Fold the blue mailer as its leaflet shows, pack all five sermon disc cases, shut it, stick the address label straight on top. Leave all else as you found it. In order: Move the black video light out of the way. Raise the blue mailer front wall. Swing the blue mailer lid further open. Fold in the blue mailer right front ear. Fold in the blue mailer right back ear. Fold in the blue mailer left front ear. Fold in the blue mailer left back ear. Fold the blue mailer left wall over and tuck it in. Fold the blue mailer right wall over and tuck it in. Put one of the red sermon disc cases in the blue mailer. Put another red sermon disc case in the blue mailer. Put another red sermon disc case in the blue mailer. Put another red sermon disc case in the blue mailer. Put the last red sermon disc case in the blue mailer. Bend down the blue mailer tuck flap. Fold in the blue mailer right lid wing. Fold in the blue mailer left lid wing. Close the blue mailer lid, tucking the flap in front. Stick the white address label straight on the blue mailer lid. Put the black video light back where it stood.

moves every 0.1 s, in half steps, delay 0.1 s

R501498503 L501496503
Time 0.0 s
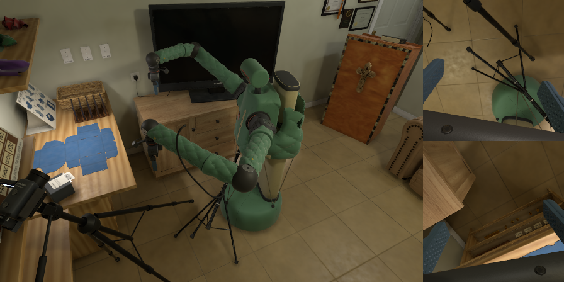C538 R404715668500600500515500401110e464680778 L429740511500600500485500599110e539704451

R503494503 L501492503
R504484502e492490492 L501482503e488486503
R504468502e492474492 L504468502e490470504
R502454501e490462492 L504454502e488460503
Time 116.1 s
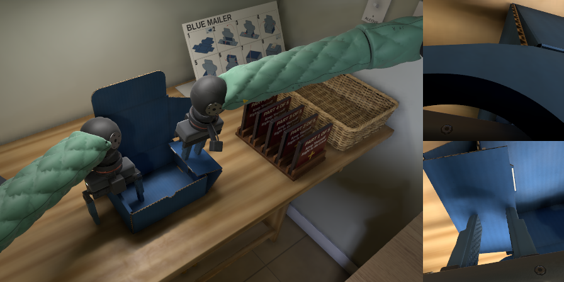C543 R499669411484598514421495439040e628575413 L456690378512598483579501562110e406624269

R524514521489496517500
R516518516481494524518
R506520509480494525500
R497516501482494526490
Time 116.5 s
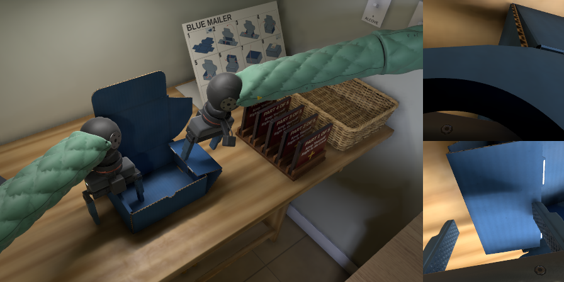C543 R503671415473596505424482438090e639582413 L456690378512598483579501562110e406624269

R485506490484494523500
R476498481485494522473e503530502
R468486476489496517500
R466478472491496513495
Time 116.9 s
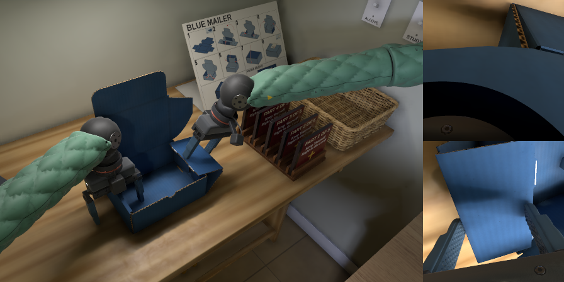C543 R501672414456590491432461438063e647590413 L456690378512598483579501562110e406624269

R466478472493498510500
R473484479494498508500
R485490487
hold
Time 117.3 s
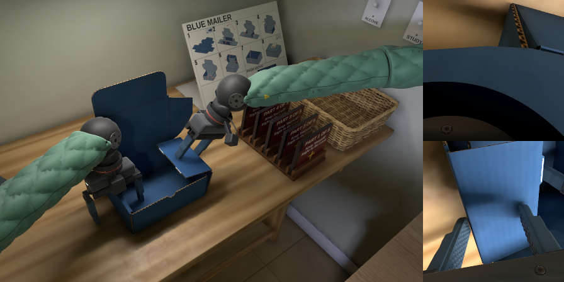C543 R495669409450585486436452440058e645592413 L456690378512598483579501562110e406624269

hold
hold
hold
hold
R497498498
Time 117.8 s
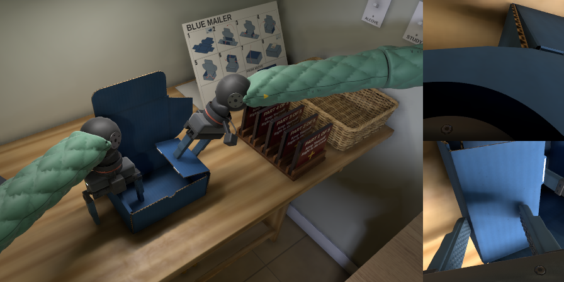C543 R494668409449585485437451440058e645592413 L456690378512598483579501562110e406624269

hold
hold
hold
R496508495507502490500 L498516499497502505500
R493516493515504478500 L498506503502502508500
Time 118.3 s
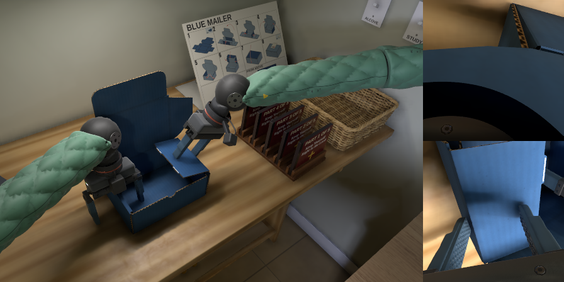C543 R494668409449585485437451440058e645592413 L456690378512598483579501562110e406624269

R491520492522506471500 L496504502
R497522493523508470497e421456502
R503522495523508470500e418458500 L499504497498498503500
R505520496526508469500
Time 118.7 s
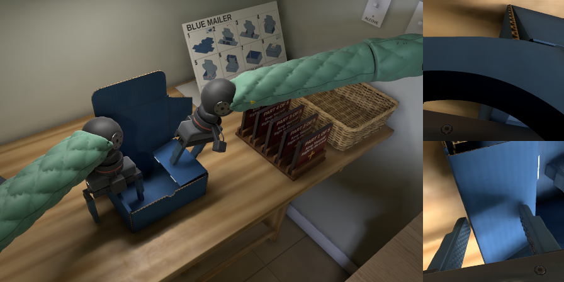C543 R493673408464593498428471438058e634584414 L455689379510598485580502560110e406624269

R508522498525508471500
R509526501521508473500
R511528505512504482500 L499504497498500503500
R511526505507502493474
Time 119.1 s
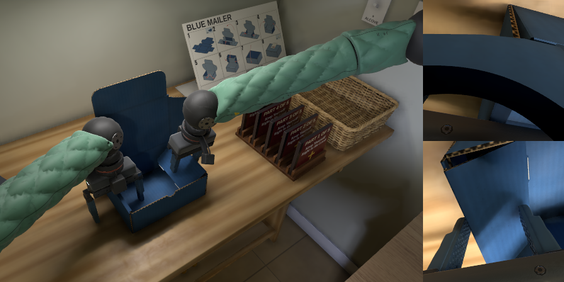C543 R494678408484598515421496439055e620577413 L455689379509598485579502561110e406624269

R512528511509500504500
R508528513515500513490
R508530510519500515500e501518503
R505528506518500512488
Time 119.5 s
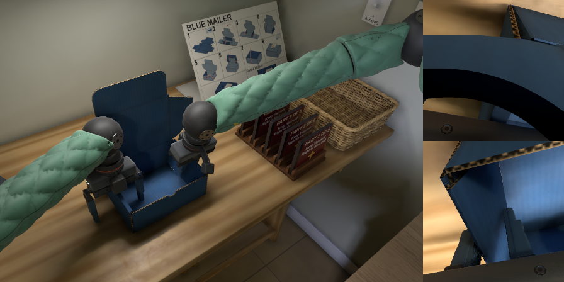C543 R496683410483596522420500440024e620579414 L455689379509598485580502561110e406623269

R502518501512500508500
R499514497505500503493
R499510497500500500493
R498508496500500500495
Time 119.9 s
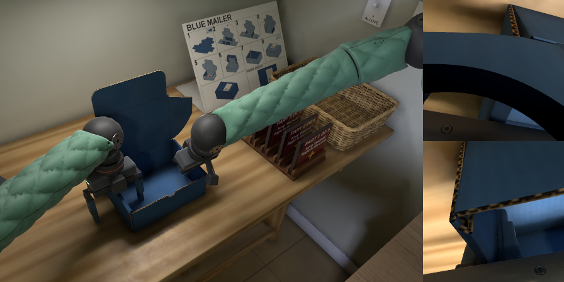C543 R496686411477592530420500440009e621580414 L455689379509598485579502561110e406624269

hold
hold
R498506496
R498504496
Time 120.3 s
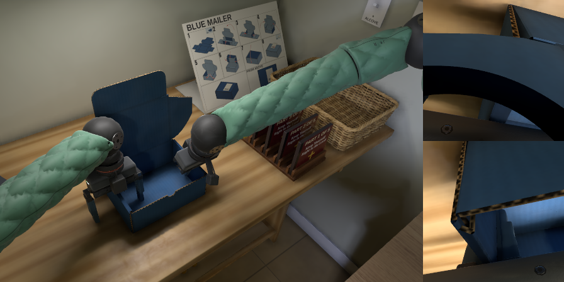C543 R496686411477592530420500440008e621580414 L455689379509598485579502561110e406624269

hold
hold
R496510495
R496518495
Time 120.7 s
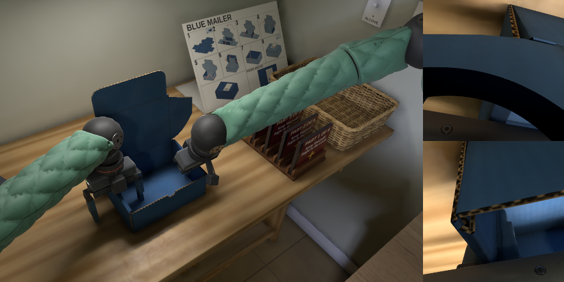C543 R496686411477592530420500440008e621580414 L455689379509598485580502561110e406624269

R498524496
R498530496500500500509
R498536496
R498542496
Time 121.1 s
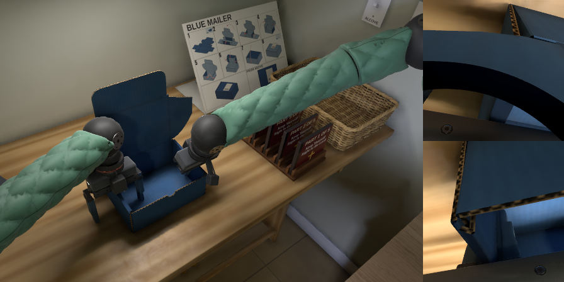C543 R497686411477592530420500439009e621580414 L455689379509598485579502561110e406624269

R498538496
R497538498
R497538498
R496540499
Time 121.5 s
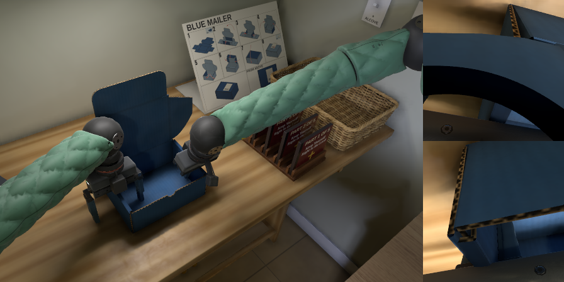C543 R497688411479593529420501440010e620581414 L455689379509598485579502561110e406624269

hold
hold
hold
hold
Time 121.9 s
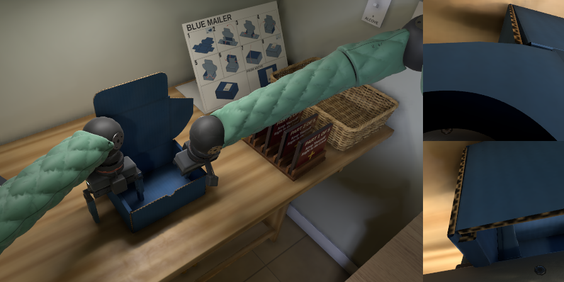C543 R497688411479594528420500440010e620581414 L455689379509598485579502561110e406624270

R493514503505500506512 L497496501510500507500
R493486503504502505518 L497482501524502511500
R497446498499508502500e502480497 L498444499523510509500
R508406488491514499506e510456492 L503404492518518502500
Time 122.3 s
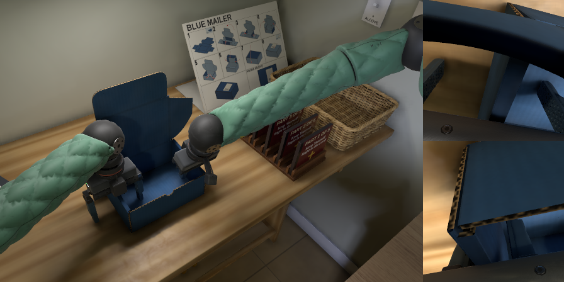C543 R496687412479594527420500440028e620581414 L455688379505600495580499560110e405624266

R518384481485518497500 L508388488514522497500
R529390479483522496500 L506398487514526497500e490466486
R556418485485532497500 L503434495519538496500e489482478
R585444492486542500503 L499470502528552495500
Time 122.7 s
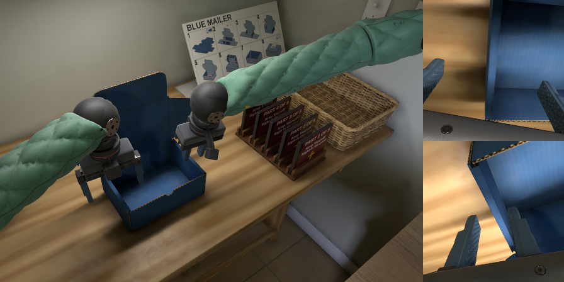C543 R501665408485597520412496453034e626571412 L456667378505600505589493544110e401615261

R602464496486546500500 L499494504532560495500
R604466496488548499500e586498488 L501496506535562495500
R608464494488548499500e589498483 L503494502537562496500
R605464491488546499503e590504481 L503492499537560496500
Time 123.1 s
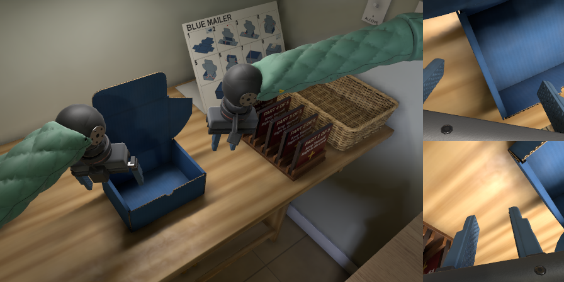C543 R521657408491598516401493485037e645569409 L456665379515596524599484500110e397617251

R608464494487548501500e593510476 L501494498537562496500
R607466495487550501500 L503494499535562495500
R606472504487550498500 L503494499535562495500
R604478515487548498500 L504496498535562495500
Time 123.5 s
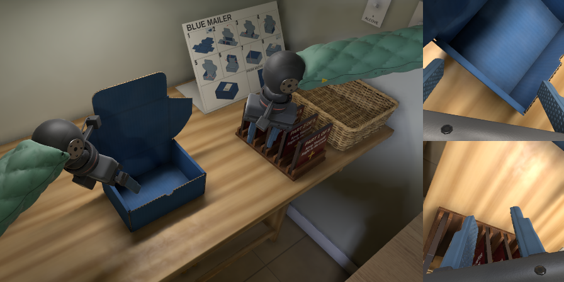C543 R544650407494599510402492520040e668570403 L456664380532587537587487453110e395624242

R602484528489548498500e582530469 L502502497532558495500
R600492539492550497503e575530468 L502510494529550496500
R596498551492548497500e563532471 L501516496519532496500
R590504559493546496500e554532474 L501522496
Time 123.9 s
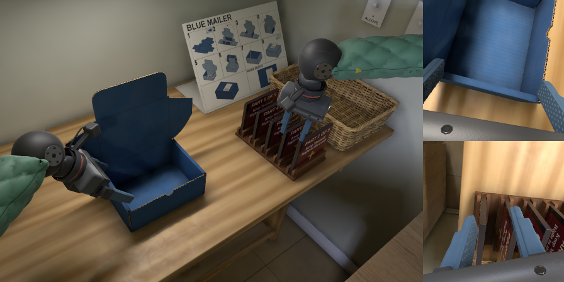C543 R564648414497600504415496553040e689576395 L457665379550578539563499422110e396632237

R590506563495546497500e543530476 L501518498
R579508558495542497500e538528480 L501512498
R552502538497528498500e520512489 L503510499
Re495504504 L506514502
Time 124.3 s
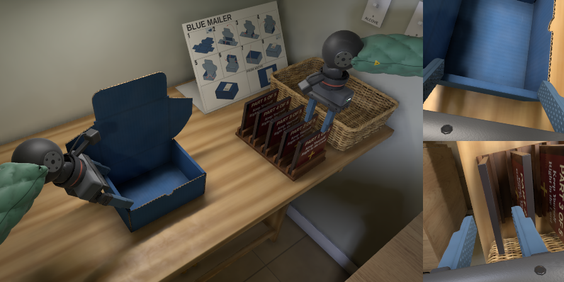C543 R582650426500600500436500576043e701584388 L457668379551577539561500421110e396635236

R498496499 L504514501
L504514501
hold
hold
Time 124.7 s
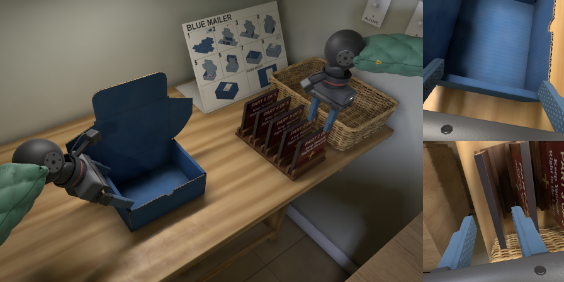C543 R583650427500600500437501578043e702585388 L457668380551576539561500421110e397636236

hold
hold
R499534497502498501500
R501566496502498501460
R502554497500498500460e489504509
